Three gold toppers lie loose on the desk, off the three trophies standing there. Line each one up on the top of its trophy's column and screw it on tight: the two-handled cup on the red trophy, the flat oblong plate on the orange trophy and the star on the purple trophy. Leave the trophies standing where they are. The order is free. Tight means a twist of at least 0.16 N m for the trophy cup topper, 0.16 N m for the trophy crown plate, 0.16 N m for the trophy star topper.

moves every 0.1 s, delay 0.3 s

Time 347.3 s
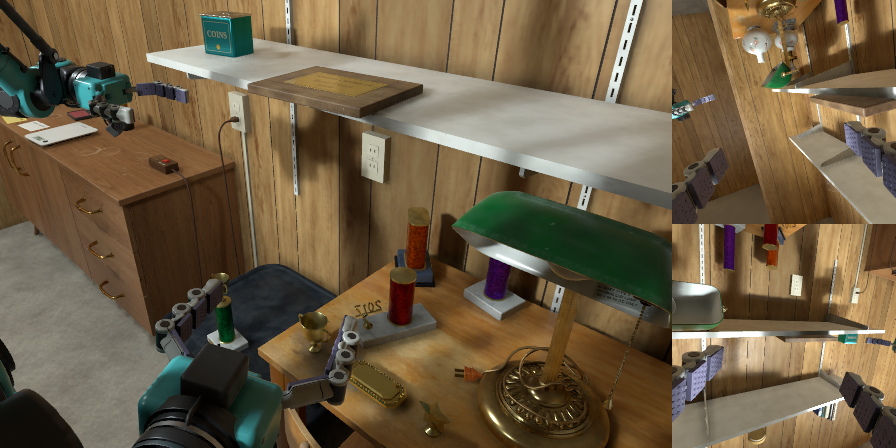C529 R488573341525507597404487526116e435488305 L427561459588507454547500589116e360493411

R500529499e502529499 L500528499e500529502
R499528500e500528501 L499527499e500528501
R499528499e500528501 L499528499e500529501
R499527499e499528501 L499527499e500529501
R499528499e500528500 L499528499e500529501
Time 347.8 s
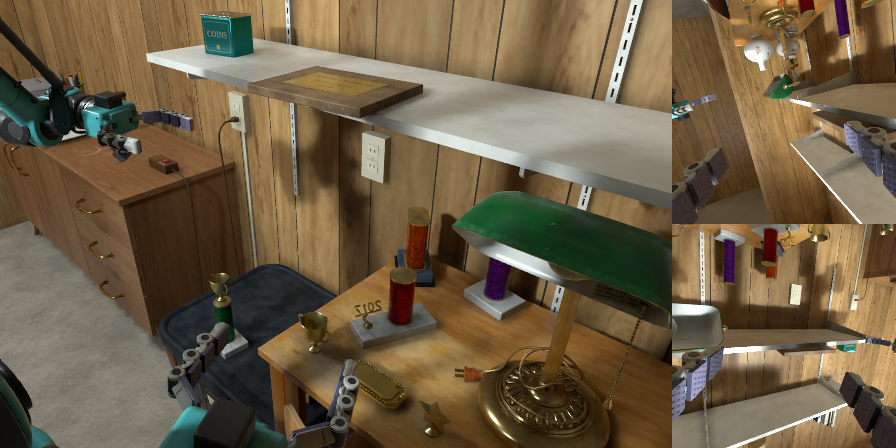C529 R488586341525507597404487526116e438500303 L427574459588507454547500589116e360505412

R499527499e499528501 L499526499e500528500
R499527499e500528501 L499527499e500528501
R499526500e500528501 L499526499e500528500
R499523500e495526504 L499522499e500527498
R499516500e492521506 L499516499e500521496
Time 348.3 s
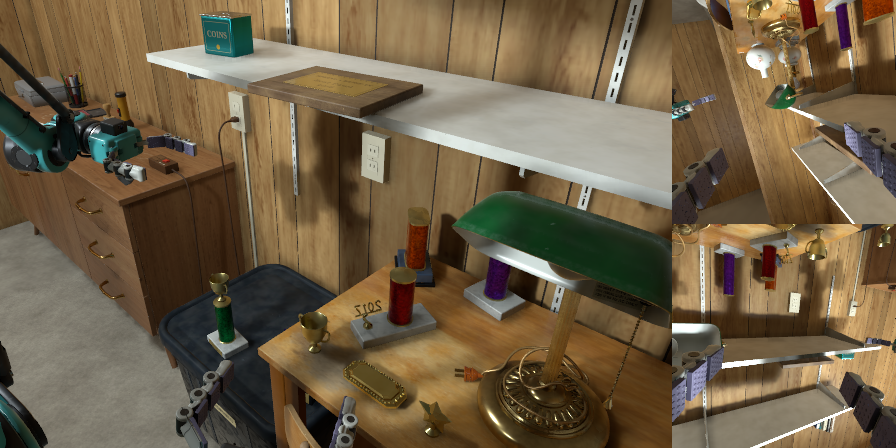C529 R488599341525507597404487526116e437513303 L427586459588507454547500589116e360517412

R499508499
hold
hold
hold
R500501506496498492462 L507503498508500496460
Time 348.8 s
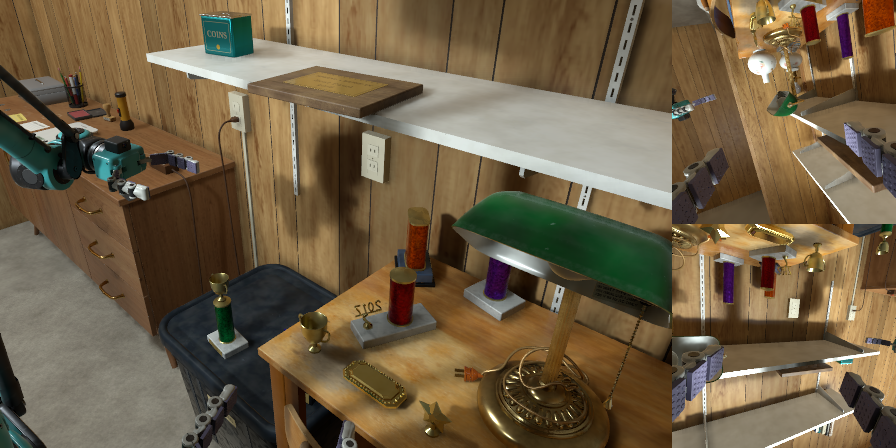C529 R488606341525507597404487526116e435522305 L427594459588507454547500588116e360527411

R501502513491495483500 L515507496518500491500
R502503524485491470500 L527512494531500485500
R503503530481487461500 L536516493541500480500
R503504535479484453500 L542519491548500477500
R504504537479481450500 L545520490552500476500
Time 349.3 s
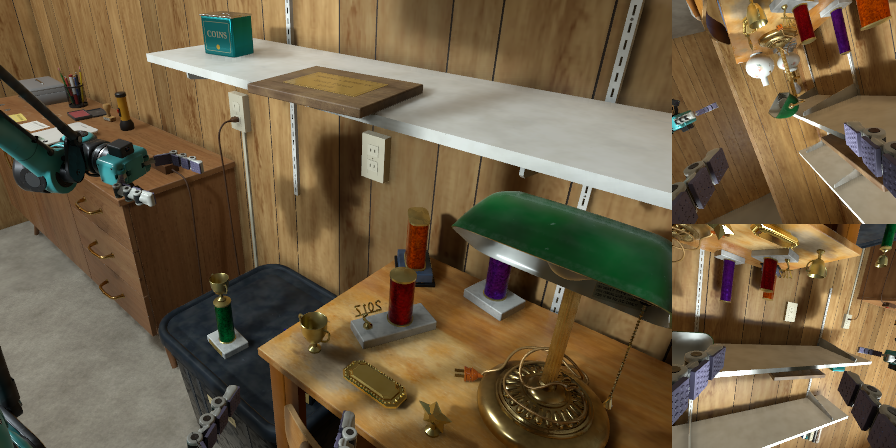C529 R488607343523510597403500523106e434522306 L430596458589507454546486588113e360527411

R505504537481478448500 L547521489554500476500
R505504536483476448500 L549522489555500477500
R505505535484473448500 L549523489556500479500
R505505535486472449500 L550523489556499481500
R504505535487470449500 L550523489557498483500
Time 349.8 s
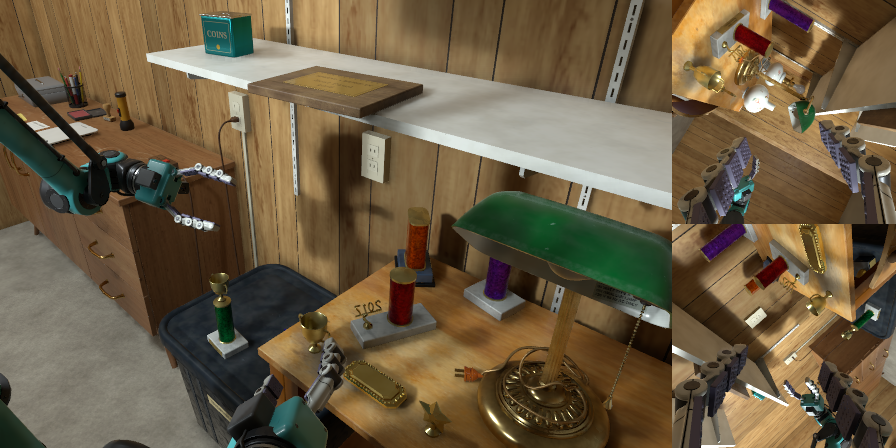C529 R490609359510528596425565489078e422521315 L448604455591507459530420552076e367530415

R504505534489469450500 L550523489558498484500
R503505534490467451500 L550524488559498486500
R503505533491466451500 L550524488559499488500
R503504533492464452500 L550525488559499491500
R503503533494463453500 L551525489559500493500
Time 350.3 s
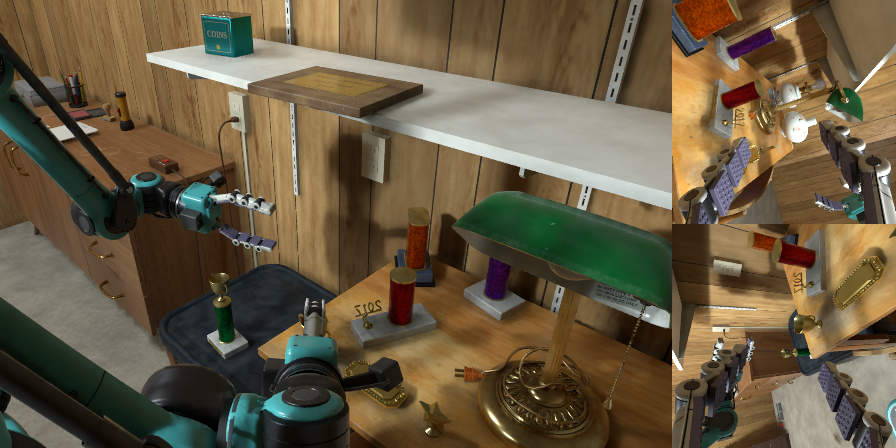C529 R492612374496545589500589455078e418521316 L470615450594512468504404473076e377533417

R504501533495461454500 L551525489559502494500
R504500533497460455500 L549524490557503496500
R505499534498459457500 L542520492549504497500
R505501536499458458500 L533515494538503499500
R503509539500460462500 L521508497524502500500
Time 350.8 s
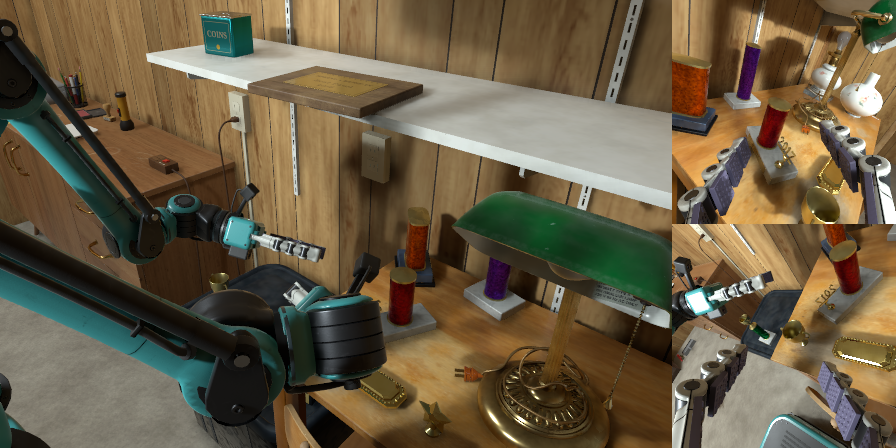C529 R494614388486560579576557469078e420521316 L492626446596521482492458410076e390537415

R501519540500465468500
R498527534501477478500
R496528526501488489500
R496520515
R497510506500499499500
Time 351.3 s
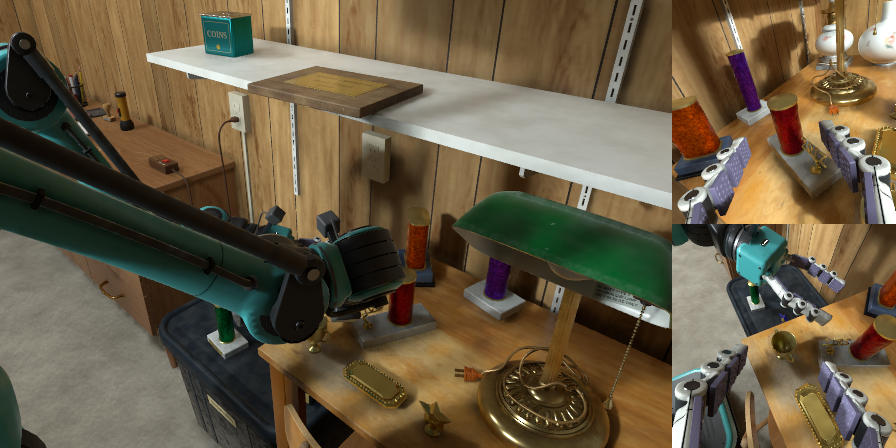C529 R496619404480571568597506522078e428521320 L504631444596526489488500401076e397540413

hold
hold
hold
hold
hold
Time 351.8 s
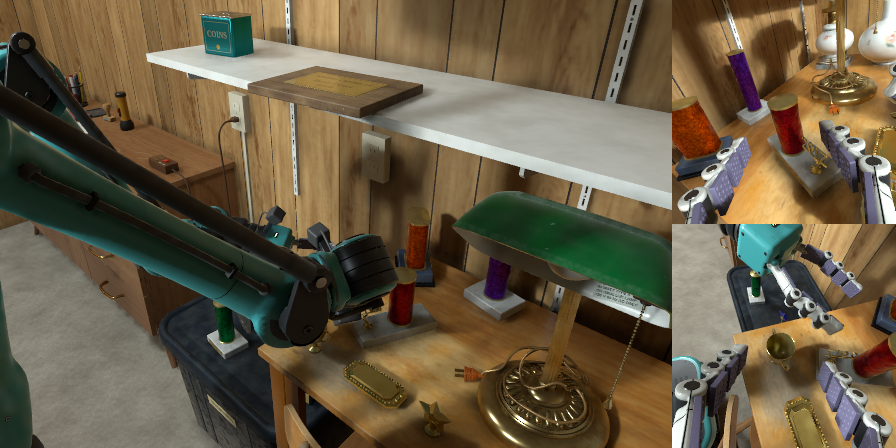C529 R495626410480572567596500528078e435522325 L504631444596526489489500401076e397540413

R499498500
R499497500 L498497499
hold
R499497499
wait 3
R497506504 L507501499
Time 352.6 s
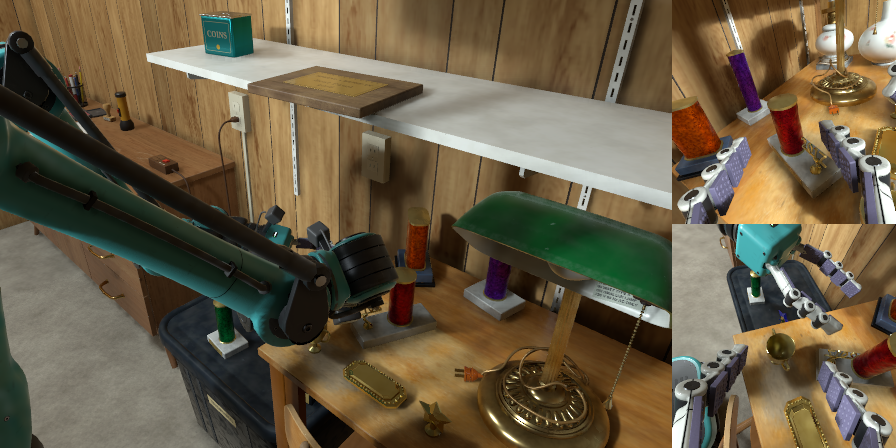C529 R495625410480572567596500528078e435522325 L503631444596526489489500401076e397539412

R496515509 L516503498
R494527516 L529507496
R493536520 L539509495
R492540522 L543510494500500499500
R492539521 L543509494
R493532518 L537508495
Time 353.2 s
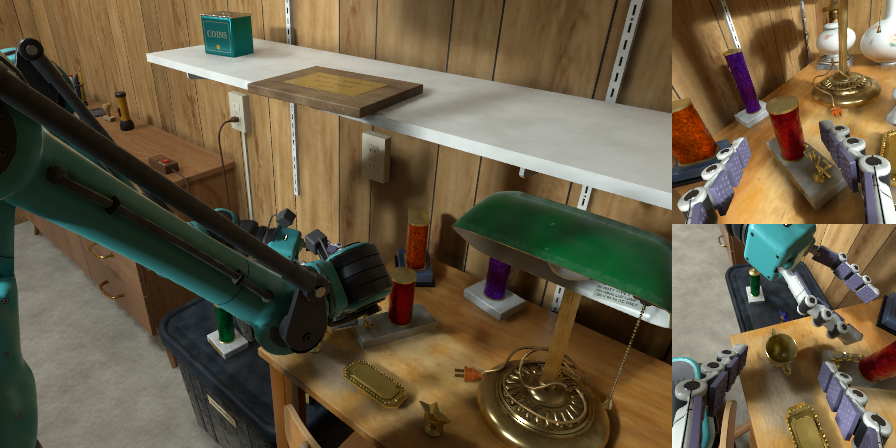C529 R494632413480572567596500528078e438523327 L510633443596526489488500401076e400541413

R494525515 L531506496
R495519513 L524505496
R496516511 L520504497
R497510507 L513502498
hold
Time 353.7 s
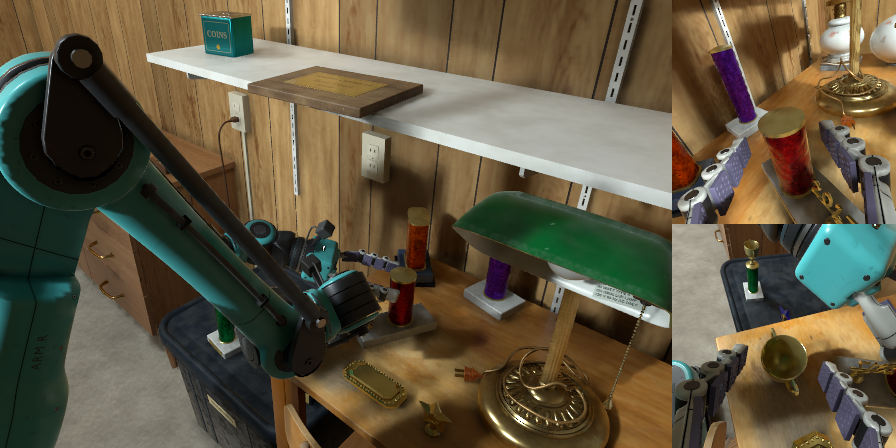C529 R491647422480572567596500528078e450529338 L526637441596526489488500401076e409548413

hold
hold
R499498500500500500460 L499498500500500500460
R499498500500500500460 L499499500500500500460
R499498500500500500460 L499498500500500500460
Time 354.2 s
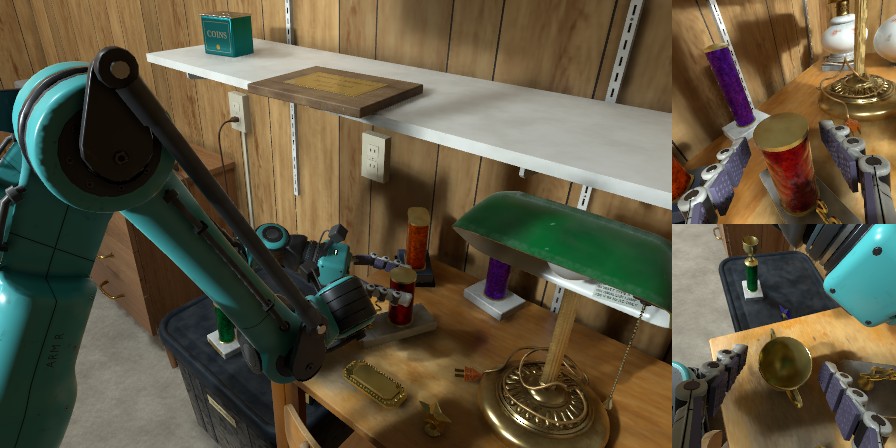C529 R491650424480572567596500528078e453531342 L531638440596526489488500401076e412551412

R499499500500500499472 L499498500500500500463
R499499500
hold
R499499500500500500500
hold
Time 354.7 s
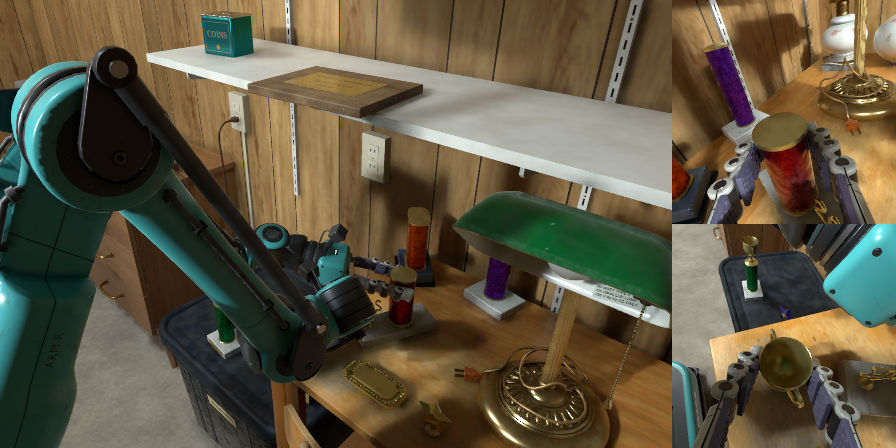C529 R491650424481572567596500528045e453531342 L531638440596526489488500401045e412551412

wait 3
R499488499
R502477498500501500500
R511466490499505500500
R522461482500510500500
R534460479501514500500
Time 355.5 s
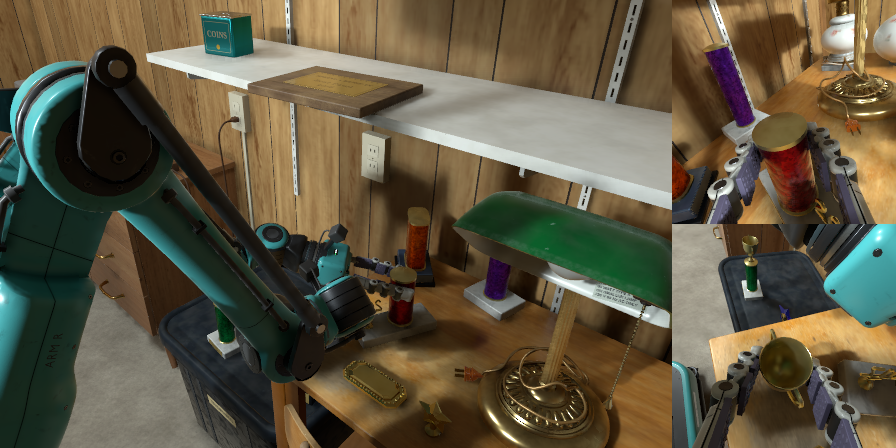C529 R491650424481572567596500528045e452531342 L531638440596526489488500401045e412551412

R542461481503517500500
R547460491504519500500
R547458502505522500500
R545456513502528500500
R541457520499534500500
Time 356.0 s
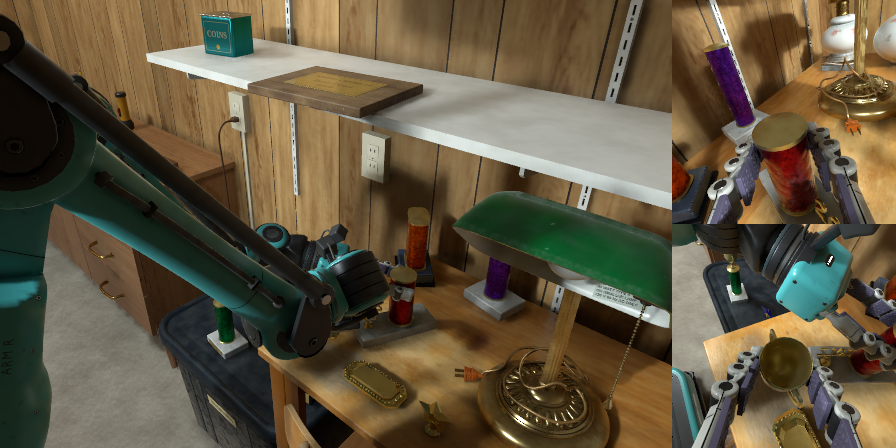C529 R501635418490572569599500515045e443525331 L531638440596526489488500401045e412551412

R535462527497539500500
R529469533497543499500
R524479539499542499500
R521488543501538498500
R518496538502527498500
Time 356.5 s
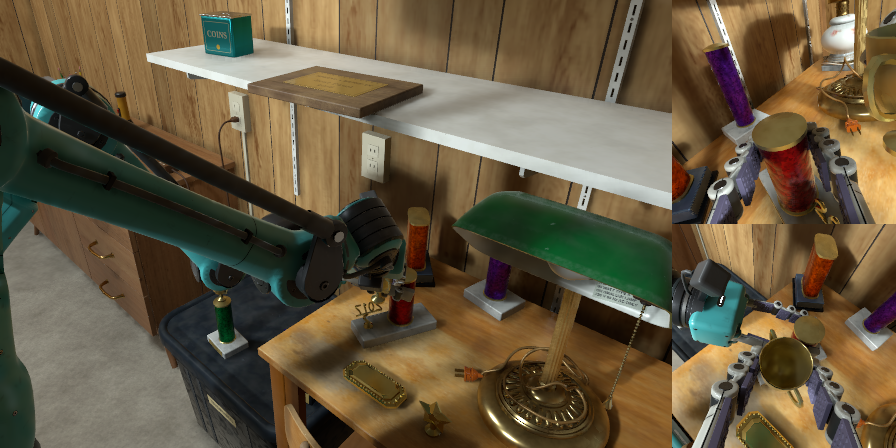C529 R520618422518572567596501473045e435522327 L531638440596526489488500401045e412551412

R515500529502515498500
R510501517
R505500508
hold
hold
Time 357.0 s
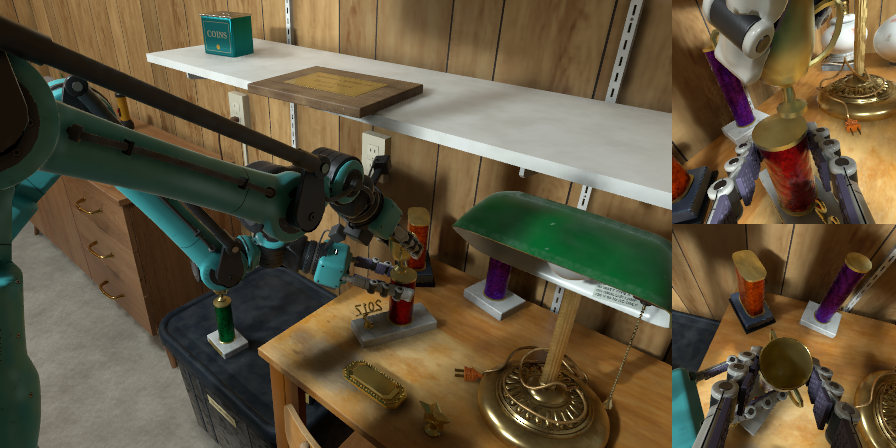C529 R529614437547573550573500432045e436524334 L531638440596526489488500401045e412551412

hold
R499501500
R499503501
R499504501
R499504500
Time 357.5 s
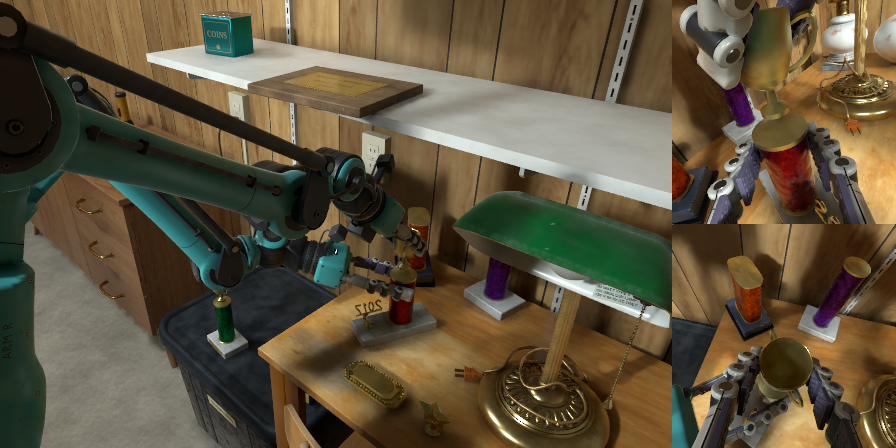C529 R531615440548572550572500431045e437525336 L531638441596526489488500401045e412551412

R499504500
R499504500500501500500
R499502500500507500500
R500502500500513501500
R499502501500517500500
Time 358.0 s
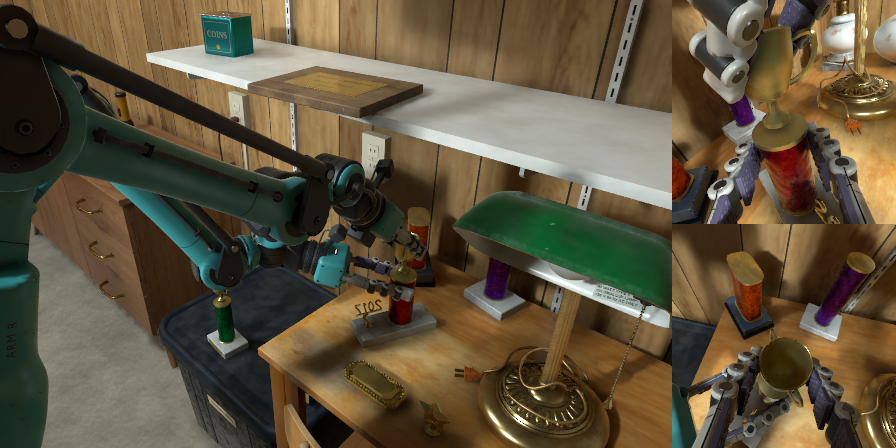C529 R531617440548572550572500431045e438525337 L531638441596526489488500401045e412551412

R499502501500519500500
R499502501500520501500
R500501501500519501500
R500501500500513501500
hold
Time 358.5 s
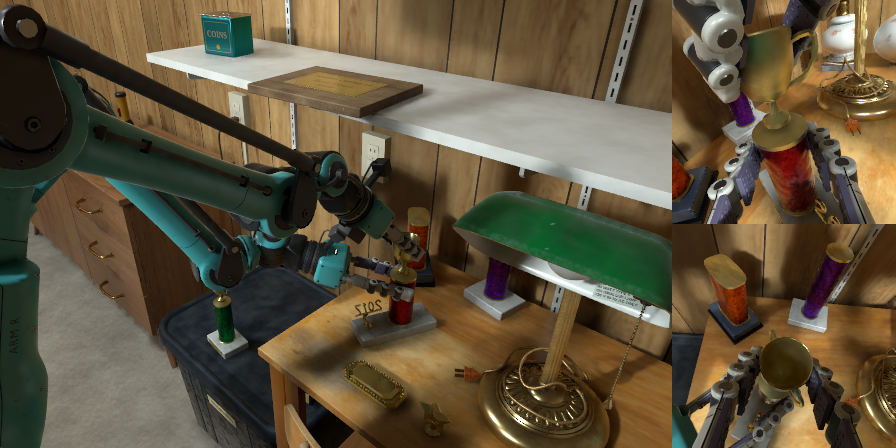C529 R530617440558571540557500418045e438526339 L531638441596526489488500401045e412551412

hold
hold
hold
R500501500500501500533
hold
R500501500
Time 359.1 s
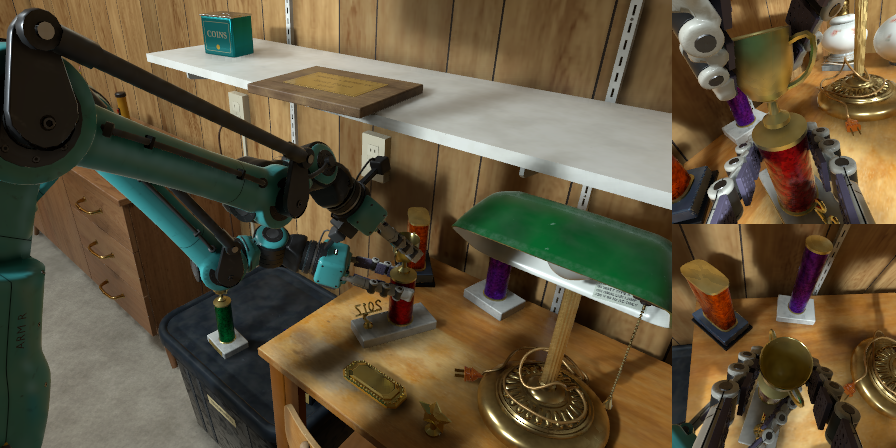C529 R530617440563572531545500411045e438526342 L531638441596526489488500401045e412551412

hold
R496498498
R485497493
R473496489
R466495497
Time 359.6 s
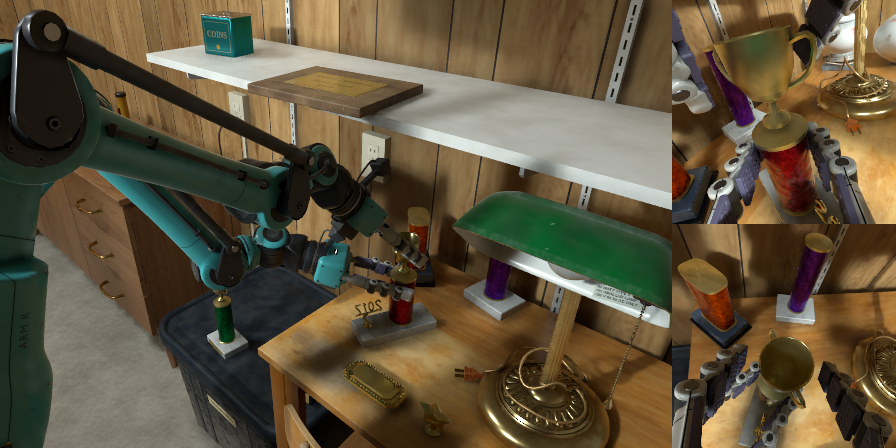C529 R530618440563572531544500410078e438527343 L531638441596526489488500401045e412551412

R467497510
R472498523
R477499531
R484499534
R490499534
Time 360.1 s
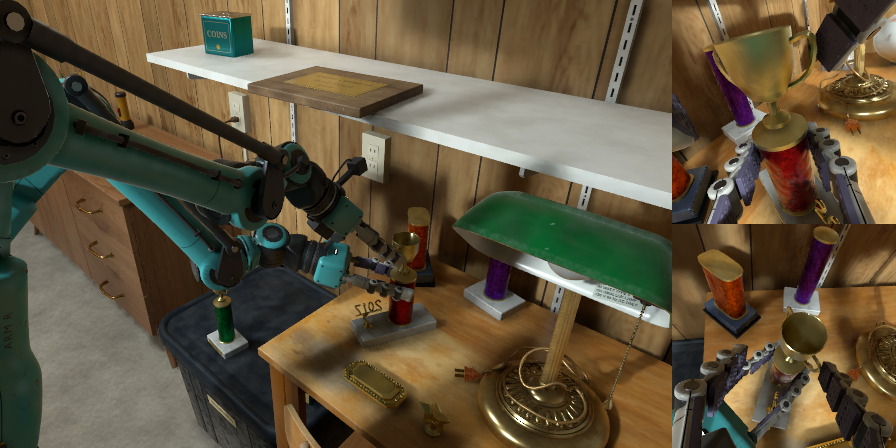C529 R520617440563571531544500410078e434525339 L531638441596526489488500401045e412551412

R496498528
R498498520
R493498505
R490498489
R496498470
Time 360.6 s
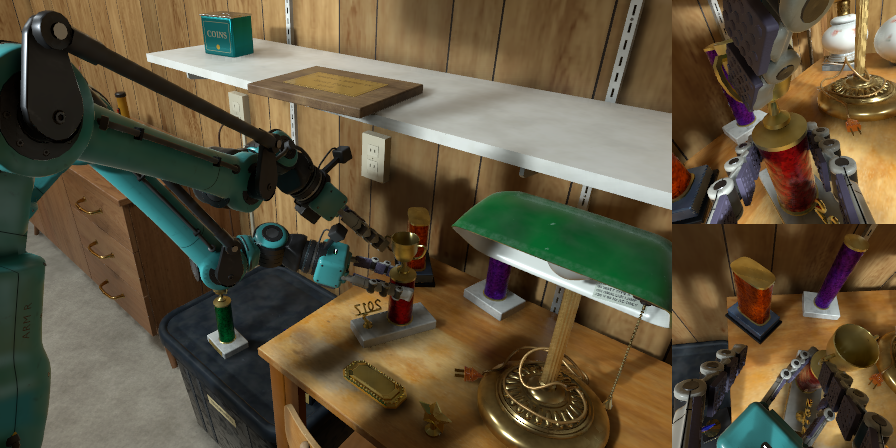C529 R515617453563572530544499410079e434528347 L531638441596526489488500401045e412551412

R508498456
R521499447
R527498447
R526498464
R522498486
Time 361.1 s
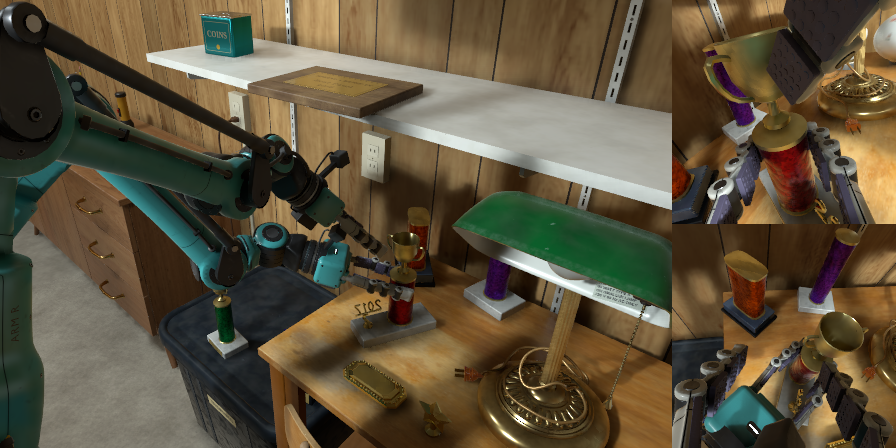C529 R515617445563572531544500410078e433526343 L531638441596526489488500401045e412551412

R523498504
R527498513
R532498516
R531499514
R512498505500500500500
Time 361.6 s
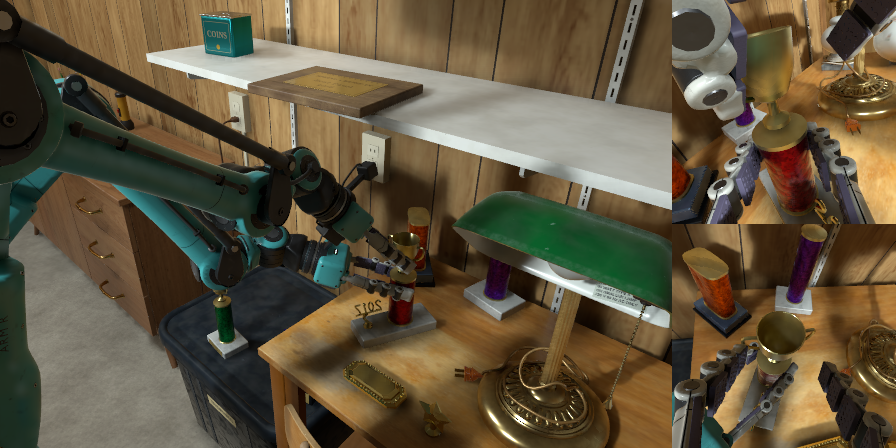C529 R526617435562572531544500410079e434524337 L531638440596526489488500401045e412551412

R488498495
R471498490
R465498492
R465498504
R467498516
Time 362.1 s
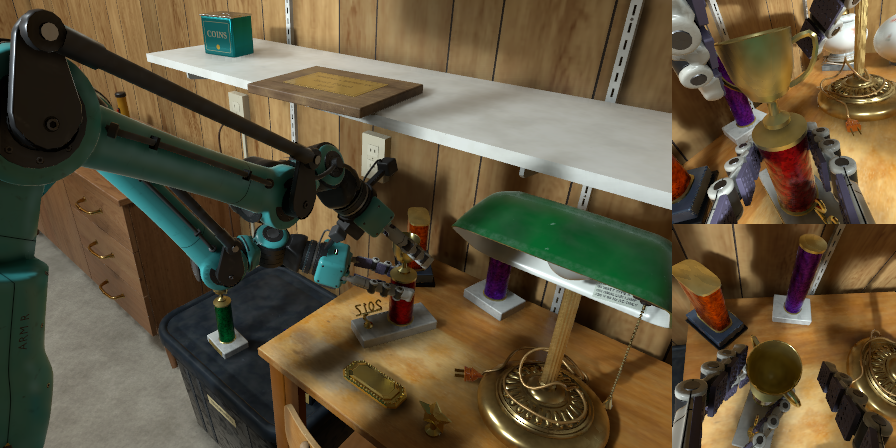C529 R531617438562572531544500410078e438526342 L531638441596526489488500401045e412551412

R471499527
R476499532
R483499536
R490499534
R496498528
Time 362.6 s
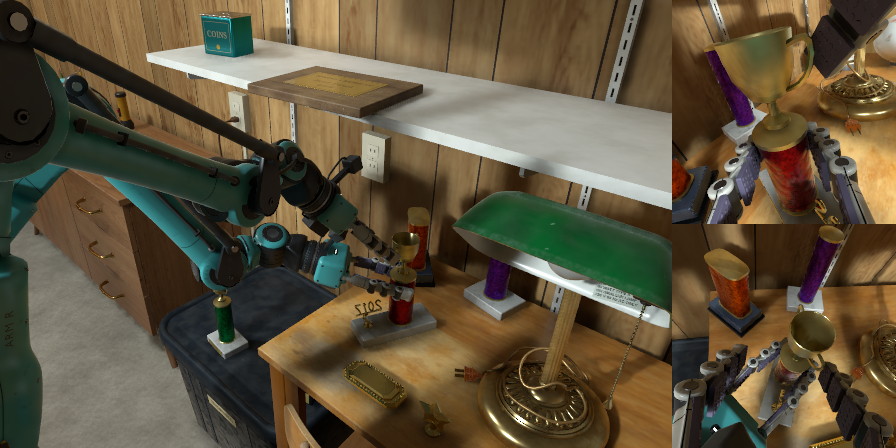C529 R518617442563572531544500410079e433525340 L531638441596526489488500401045e412551412

R498498520
R493498506
R489498490
R496498470
R508498455
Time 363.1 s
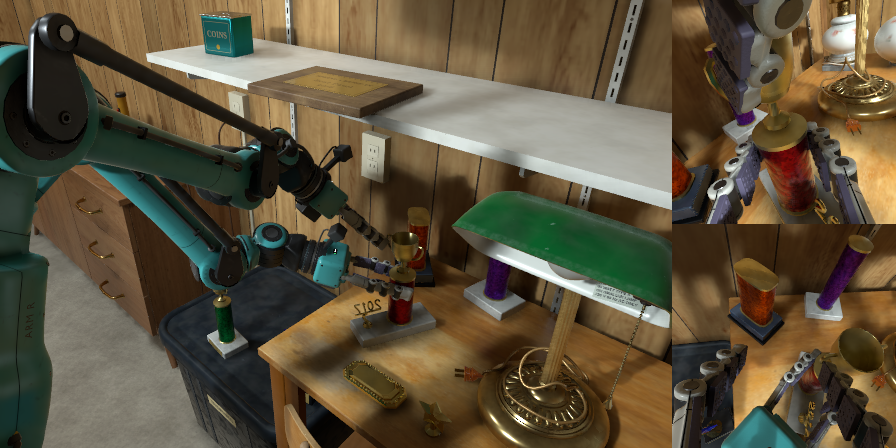C529 R515617455562572530544500410078e435528348 L531638441596526489488500401045e412551412

R521498446
R527498447
R526498464
R522498486
R523498504
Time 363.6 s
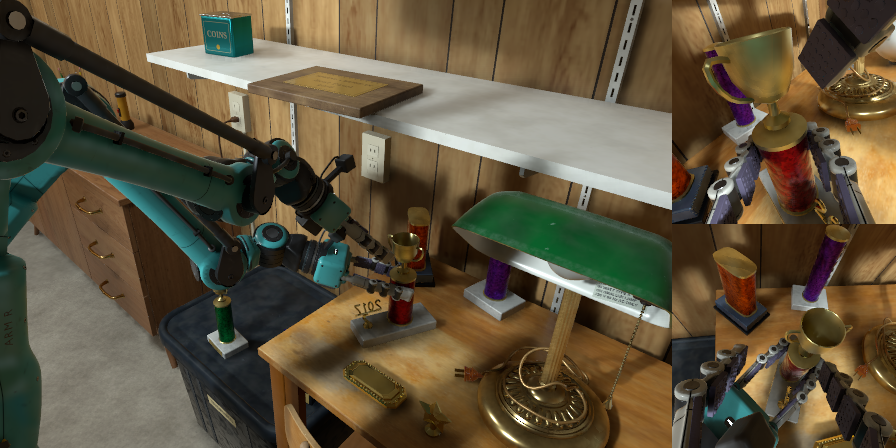C529 R517617440562572531545500410078e432525340 L531638441596526489488500401045e412551412

R527498513
R532498516
R531499515
R512498505
R488498495
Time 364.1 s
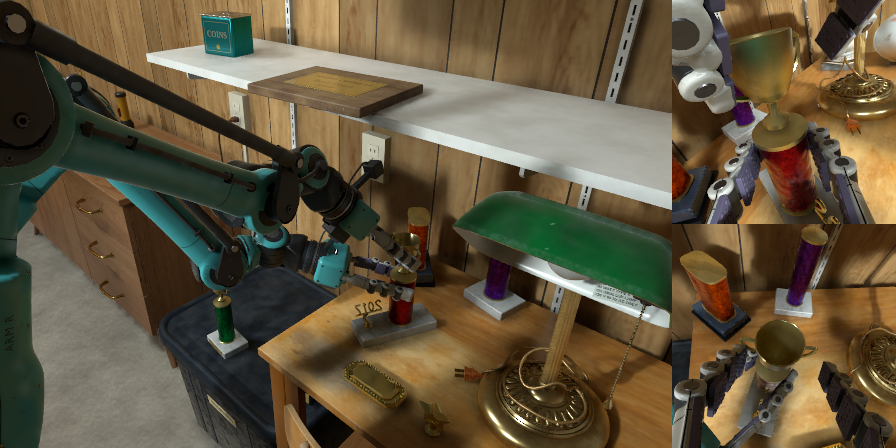C529 R528617437562572531545500410078e435525339 L531638440596526489488500401045e412551412

R471498490
R464498492
R464498504
R467498516
R471499526
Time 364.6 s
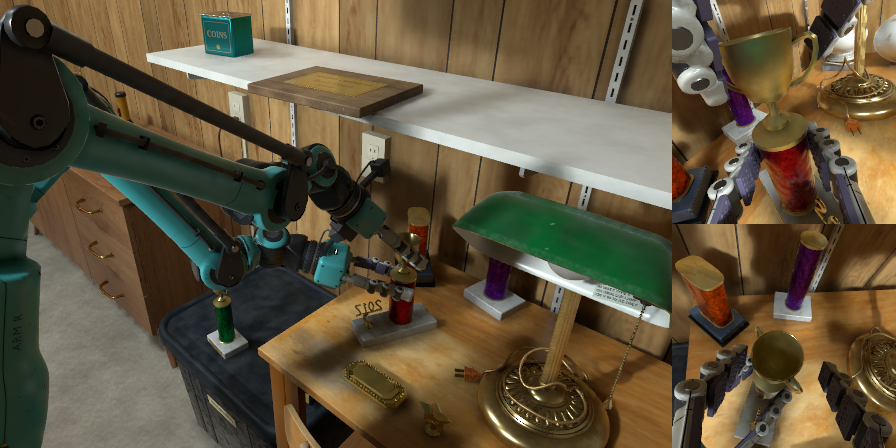C529 R528617437562572531544500410078e437526340 L531638441596526489488500401045e412551412

R476499532
R483499535
R490498534
R497498529
R499498520
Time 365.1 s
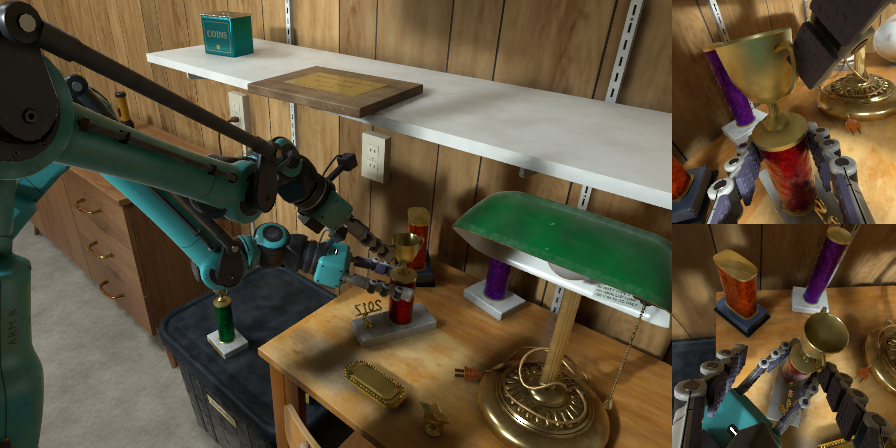C529 R516617445563572531544500410078e433525342 L531638441596526489488500401045e412551412

R493498506
R489498490
R496498470
R508498455
R521499446
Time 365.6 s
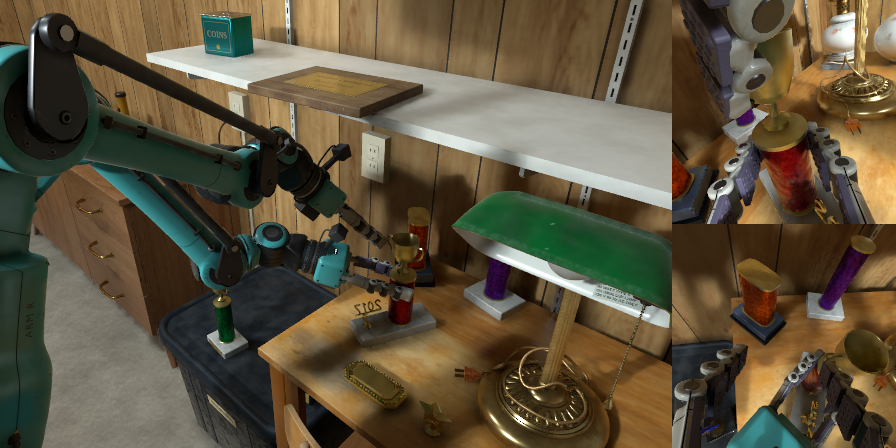C529 R514617454562572531544500410078e435528348 L531638441596526489488500401045e412551412

R527499447
R526498464
R522498486
R520498502
R520498509
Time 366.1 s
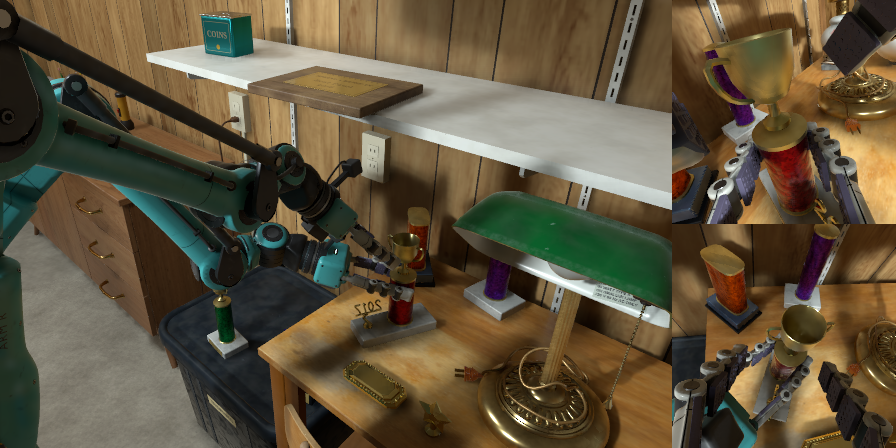C529 R520617436562572531545500410078e432524338 L531638441596526489488500401045e412551412

R516498509
R512498506
R506498503
hold
hold
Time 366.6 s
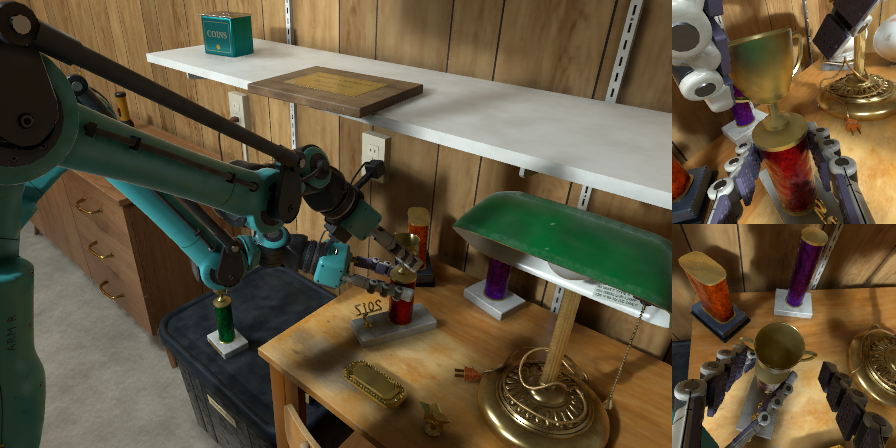C529 R528617437562572531544500410078e435525339 L531638440596526488488500401045e412551412

hold
R500498501500493500500
R500499501500486500500
R501499502500476500500
R501499503500469500500
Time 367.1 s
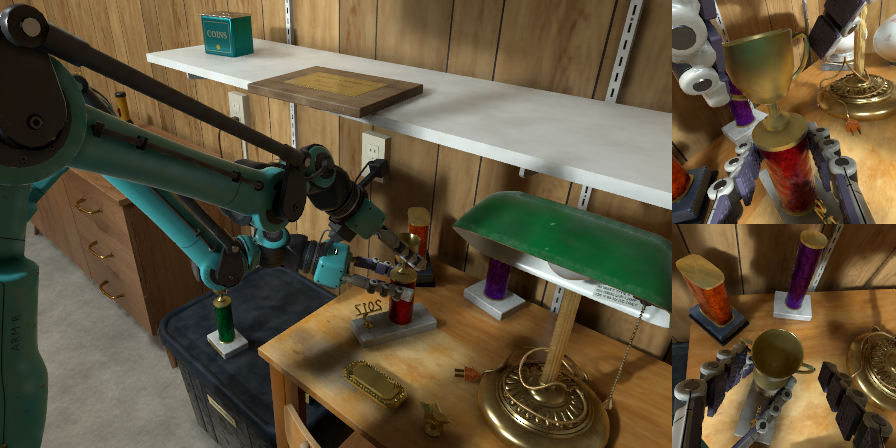C529 R529617437562572531545500411078e436526340 L531638441596526488488500401045e412551412

R502498503500464500500
R502498503501463500500
R502497503501462500500
R501497504501463500500
R501497503501468499500
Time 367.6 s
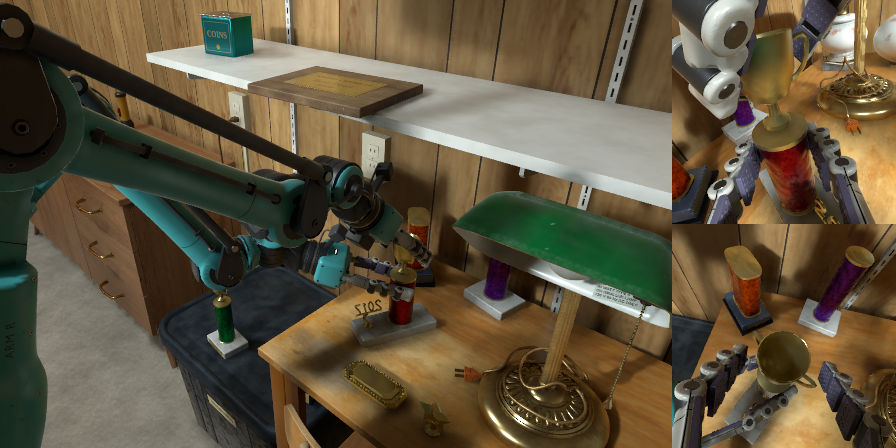C529 R530618438545573552576499434078e438525337 L531638441596526489488500401045e412551412

R500497502501475500500
R500497501501485500500
R499498501501492500460
R499498500501497500460
R499498500500499500460
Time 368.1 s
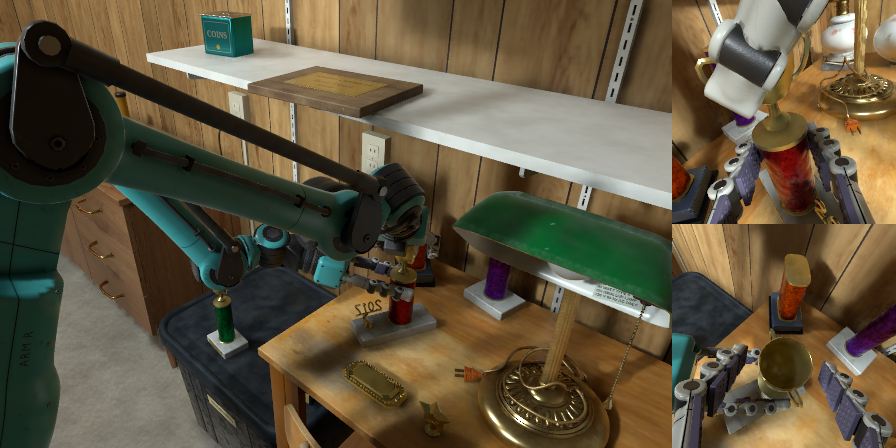C529 R531618440518572567597500475078e445527337 L531638441596526489488500401045e412551412

R499498499500500500460
hold
hold
R499499500500502500500
R499499500500508500500
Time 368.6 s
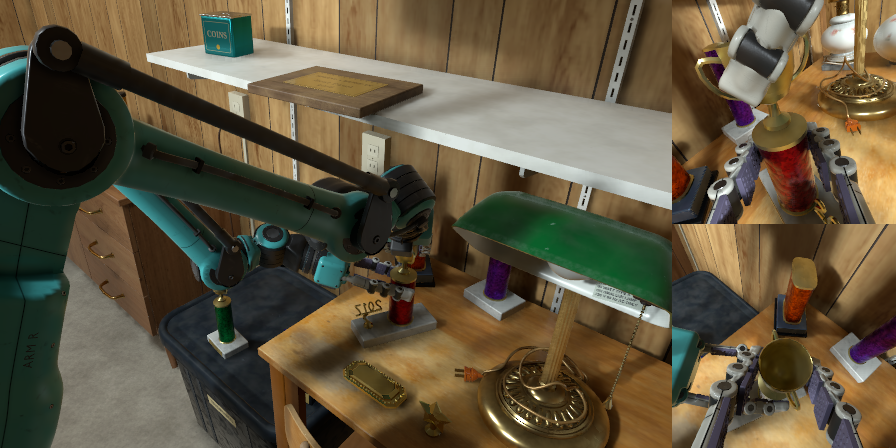C529 R531618440514572568598500479046e447528337 L531638440596526489488500401045e412551412

R499499500500515500500
R498499500500520500500
R498499500500523500500
R498499500500523500500
R499499500500523500500
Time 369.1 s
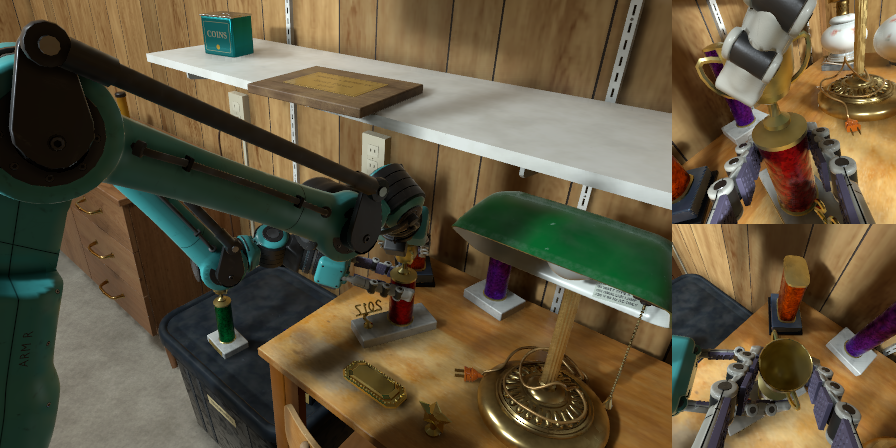C529 R531618440522572566595500469046e445527337 L531638440596526489488500401045e412551412

R499499500500523500500
R499499501500524500500
R499499501500524500500
R499499501500524500500
R499499501500523500500
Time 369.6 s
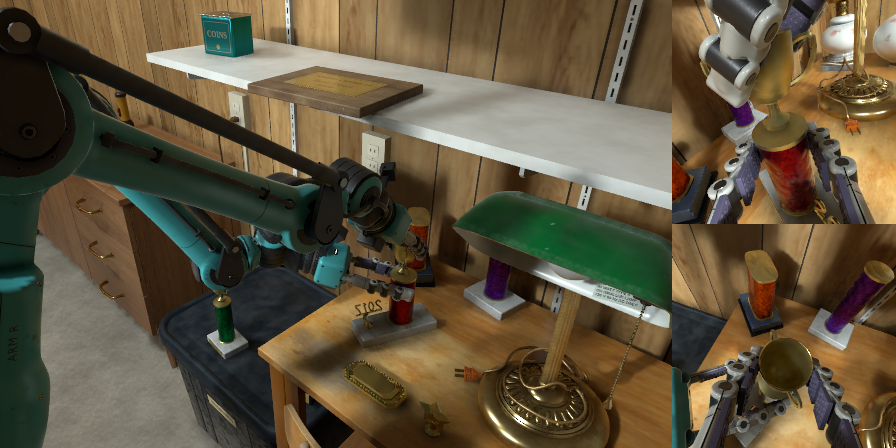C529 R531618440542572555580500439045e440525337 L531638440596526488488500401045e412551412

R500499501500523500500
R501499500500518499500
hold
hold
hold
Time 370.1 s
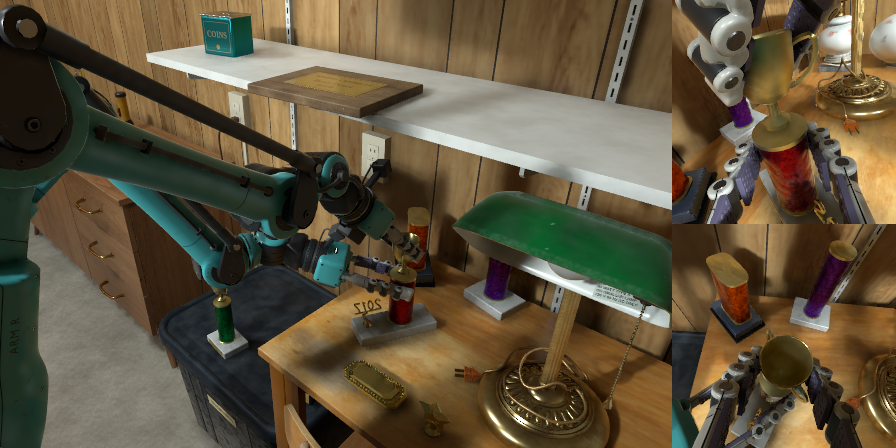C529 R530618440556572541558500419045e438526339 L531638441596526486486500401045e412552413

hold
R501499500499505500533 L498498498500496500531
hold
hold
hold
hold
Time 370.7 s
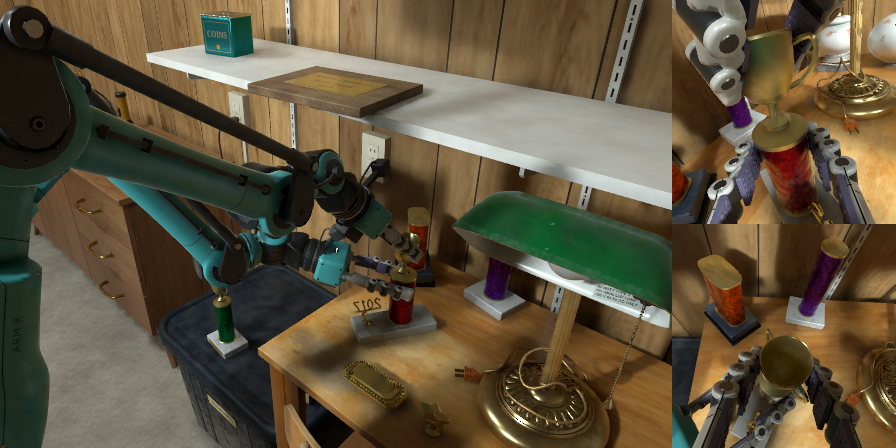C529 R530618440558572539555501416045e437526340 L531638441596526485485500401046e412552413

hold
L498498500
L489496501
L478491503
L466482505500501499500
